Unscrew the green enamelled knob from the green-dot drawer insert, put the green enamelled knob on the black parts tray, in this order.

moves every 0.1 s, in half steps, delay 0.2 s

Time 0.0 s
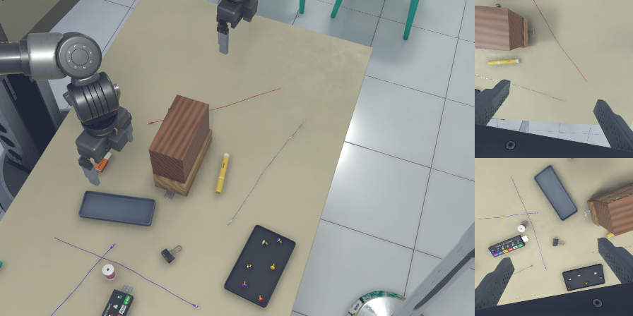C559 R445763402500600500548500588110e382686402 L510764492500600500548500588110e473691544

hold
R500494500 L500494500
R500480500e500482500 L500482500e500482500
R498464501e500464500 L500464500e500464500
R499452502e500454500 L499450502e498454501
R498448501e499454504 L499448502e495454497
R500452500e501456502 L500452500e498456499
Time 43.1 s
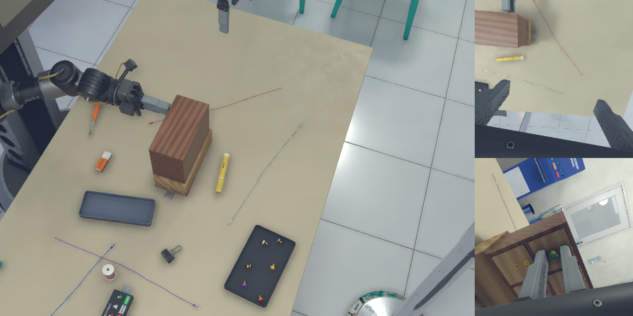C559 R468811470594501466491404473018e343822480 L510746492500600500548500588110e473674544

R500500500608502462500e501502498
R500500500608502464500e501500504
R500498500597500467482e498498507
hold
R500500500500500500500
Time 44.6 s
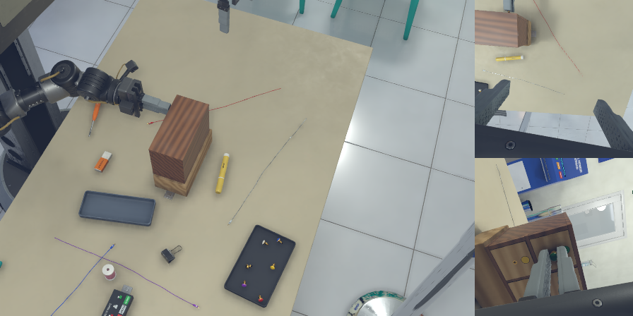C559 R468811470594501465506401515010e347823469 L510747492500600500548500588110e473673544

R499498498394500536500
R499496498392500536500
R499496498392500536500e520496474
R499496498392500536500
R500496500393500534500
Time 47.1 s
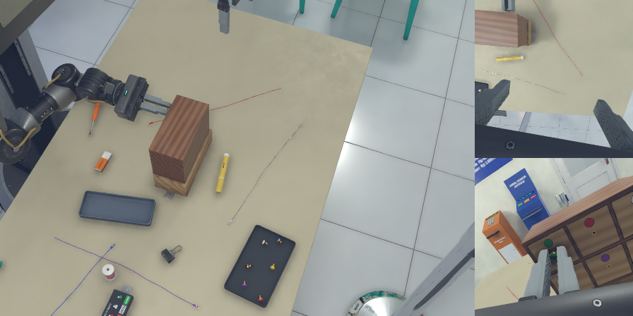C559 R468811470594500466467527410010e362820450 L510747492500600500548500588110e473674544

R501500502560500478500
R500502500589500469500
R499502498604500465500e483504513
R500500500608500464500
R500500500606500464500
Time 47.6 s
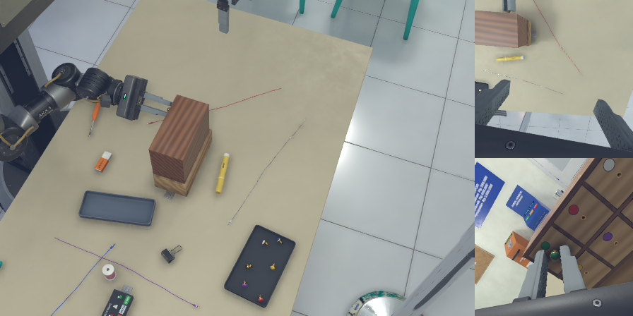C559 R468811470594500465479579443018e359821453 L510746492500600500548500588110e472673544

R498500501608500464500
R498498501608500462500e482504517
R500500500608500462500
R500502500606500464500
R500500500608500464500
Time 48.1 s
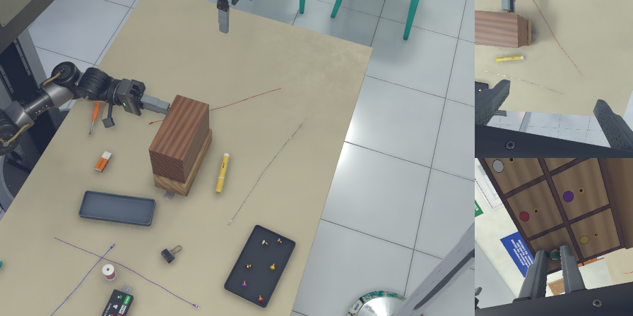C559 R468811470594500465513593535018e354822459 L510746492500600500548500588110e473673544

R500500500608500464500e483504523
R500500500608500464500
R498500501608500464500
R498498501606500462500e483500523
R498500501608500462500
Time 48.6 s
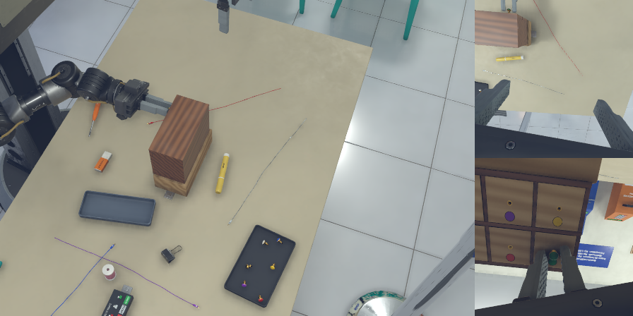C559 R468811470594501465534524591018e350823465 L510746492500600500548500588110e473674544

R500500500608500464500
R500500500608500464500
R500500500606500464500e486498526
R500500500608500464500
R500500500608500462500
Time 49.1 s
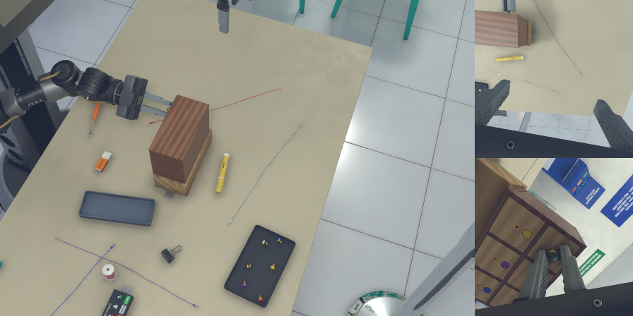C559 R468811470594501465525428565018e346822473 L510746492500600500548500588110e473674544

R500500500608500462500e489496528
R498500501606500464500
R500498500606500464500e495498514
R500500500608500464500e497500505
R500500500606500464500e501500496
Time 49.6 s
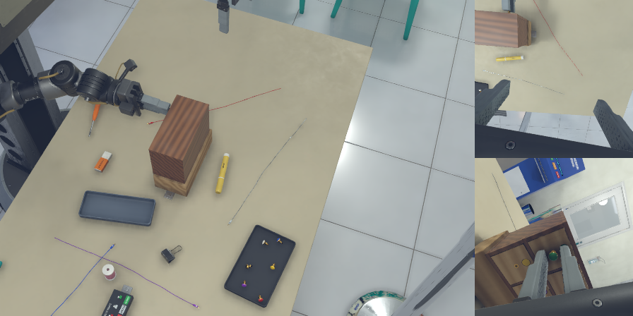C559 R468811470594501466488407464018e343821481 L510746492500600500548500588110e473674544

R498500501608500464500e500500500
R500498500608502462500e499498504
R500500500601502466482e501500502
hold
R500500500498500501500
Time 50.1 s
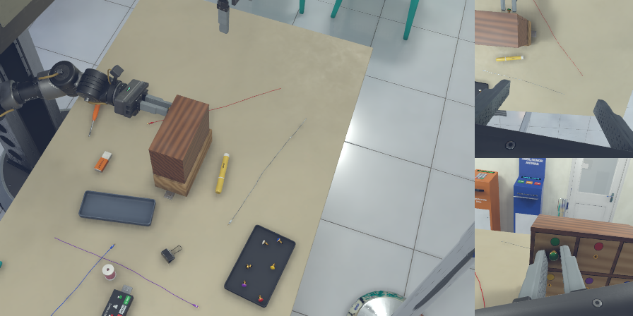C559 R468811470594500466466484407018e342821481 L510746492500600500548500588110e473673544

R500498500445500518500
R500498500409500530500e512504466
R500498500396498535500
R500498500394498536500
R500498500394500536500e517504469
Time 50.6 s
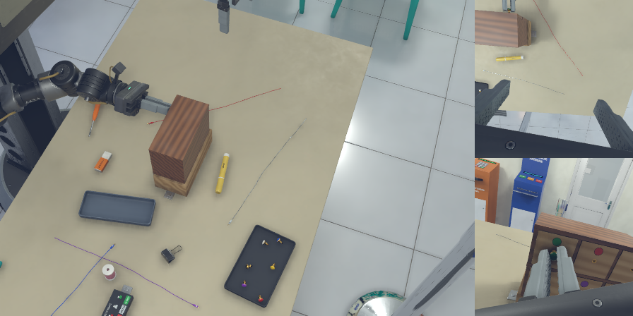C559 R468811470594501466474437427010e344822476 L510747492500600500548500588110e473673544

R500498500392500536500
R500498500392498536500
R500498500392498536500
R500498500394500536500e519500470
R500498500394500536500
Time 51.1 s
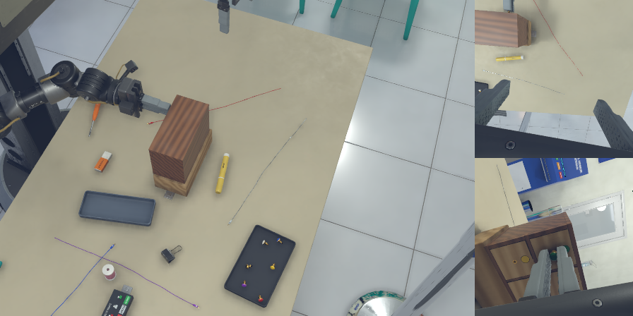C559 R468811470594501466503400505010e347823470 L510747492500600500548500588110e473674544

R500498500392498536500
R500498500392498536500e520498472
R500498500394500536500
R500498500392500536500
R500496500392500536500e520496474
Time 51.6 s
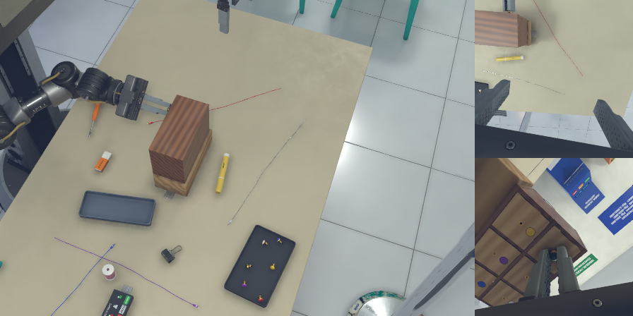C559 R468811470594501465531454583010e352823462 L510747492500600500548500588110e473674544

R500496500394500536500
R500496500392498536500
R500496500392498536500e521494476
R498496501391498534500
R499496502391500534500
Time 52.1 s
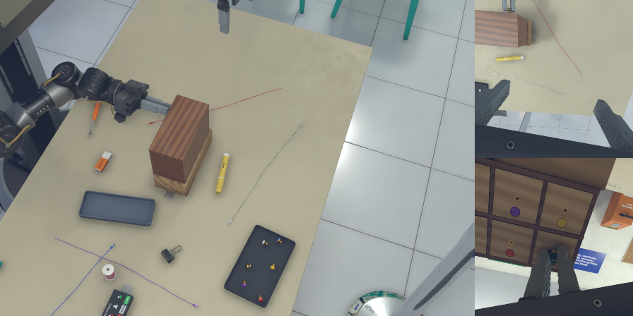C559 R468811470594501465529554579010e356822457 L510747492500600500548500588110e473673544

R499498502392500536500e505500497
R497498503394498536500
R497498503394498536500e502498491
R497498503392500536500e494500502
R495498503392500536500
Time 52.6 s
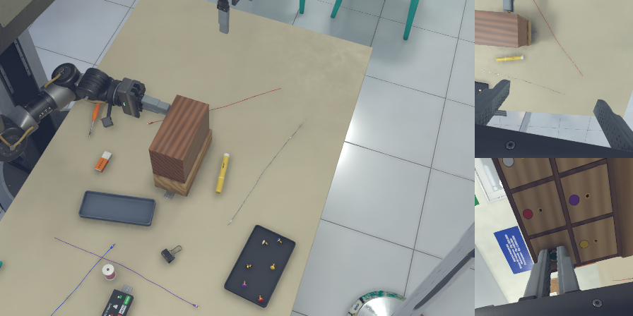C559 R468811470594500465498600495010e359821453 L510747492500600500548500588110e473674544

R495498503392498536500
R495498503392498536500
R493498504401500534500e494502502
R493498504437500520500e488504509
R493498504475500508500
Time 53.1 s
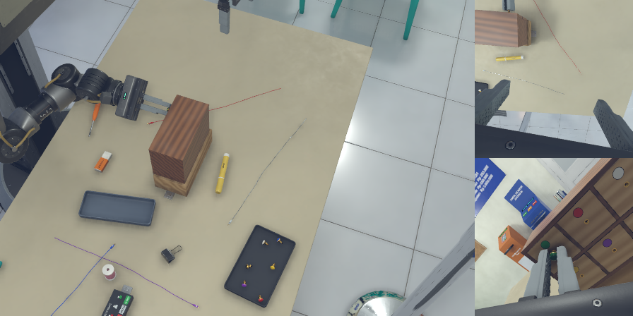C559 R468811470594500466470546417010e361820451 L510747492500600500548500588110e473673544

hold
hold
R497498503511500495510
R500498500528500489508
R500498500560500478500
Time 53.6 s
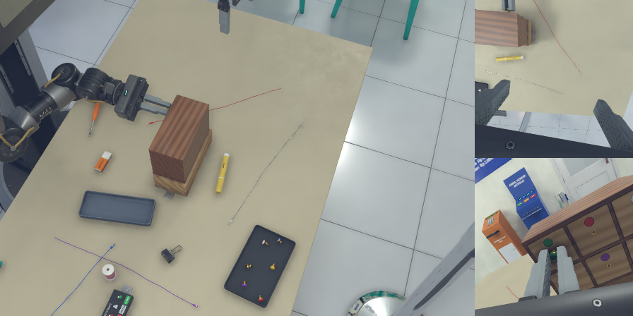C559 R468811470594501466467528410010e360820452 L510747492500600500548500588110e473673544

R500500500591500468500
R500502500604500465500e482506517
R500502500606500464500
R500500500606500464500
R498500501608500464500e483504521
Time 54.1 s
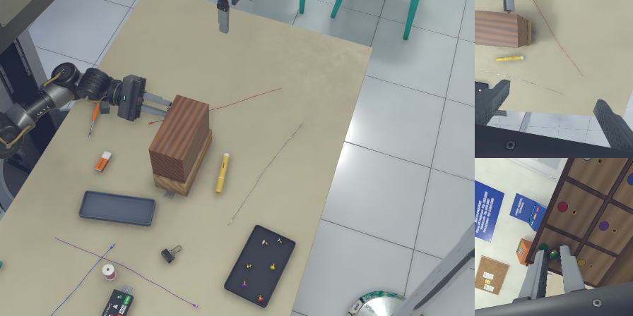C559 R468811470594500465485590459018e356822456 L510747492500600500548500588110e473674544

R498500501610500463500
R499500498608500464500
R500500500608500462500
R500498500608500462500e484502525
R498500501608500464500
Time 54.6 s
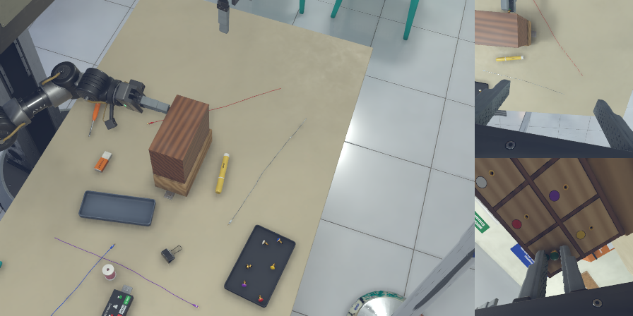C559 R468811470594500465520582553018e351823463 L510746492500600500548500588110e473674544

R498500501606500464500
R500500500606500464500e486500526
R500500500608500464500
R500500500606500464500
R500500500608500464500e487498528
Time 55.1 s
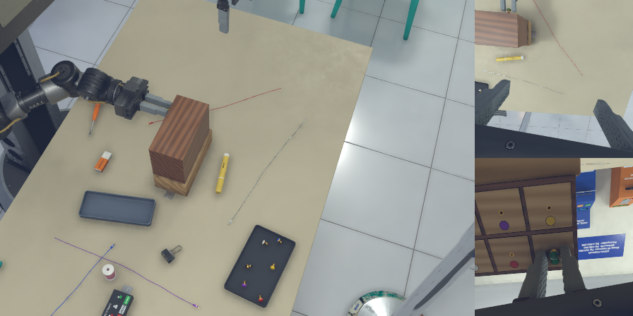C559 R468811470594500465535503594018e348823469 L510746492500600500548500588110e472674544

R498500501608500464500
R498500501606500464500
R500500500606500462500
R500500500608500462500e491494527
R500498500608500464500e493496520
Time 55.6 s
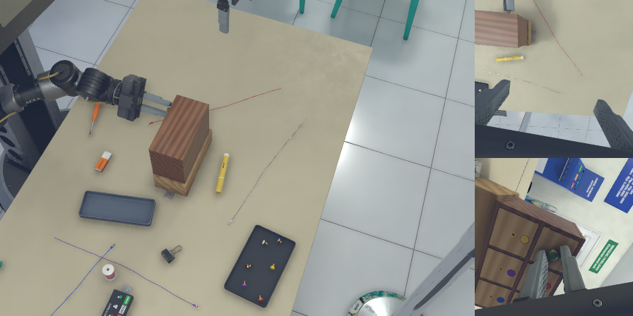C559 R468811470594501466519415549018e344822477 L510746492500600500548500588110e472674544

R500500500608500464500e497498505
R500500500608500464500e499500502
R500498500606500464500e501500496
R500498500606500464500e500500500
R500500500608502464500e501500498
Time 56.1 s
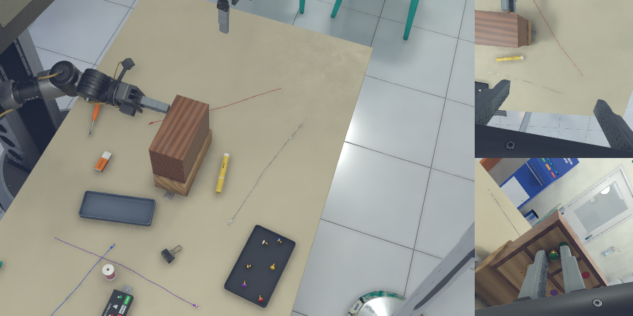C559 R468811470594501466482417447018e342821481 L510746492500600500548500588110e473674544

R498500501608502464500e499500502
R500500500599500466482e498500507
R500500500
R500500500498500501500
R500500500445500518500
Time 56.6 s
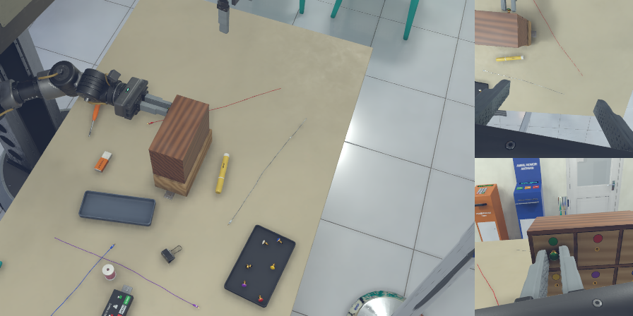C559 R468811470594500466467491406010e342821482 L510747492500600500548500588110e472674544

R500500500410500529500e511504470
R500500500394500536500
R500500500392500536500
R500498500392500536500e516504465
R500498500392500536500
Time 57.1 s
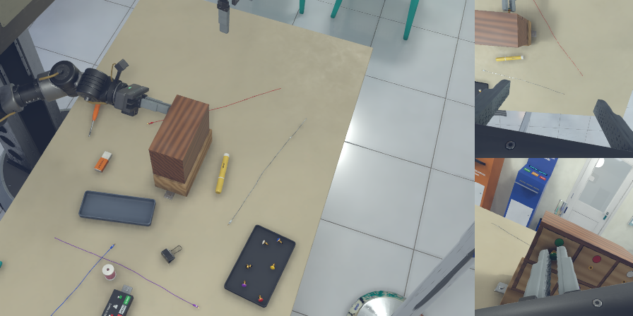C559 R468811470594501466479423440010e344822476 L510747492500600500548500588110e473674544

R500498500394498536500
R499498498392498536500
R499498498392500536500e518500466
R499498498393500534500
R499498498394500536500
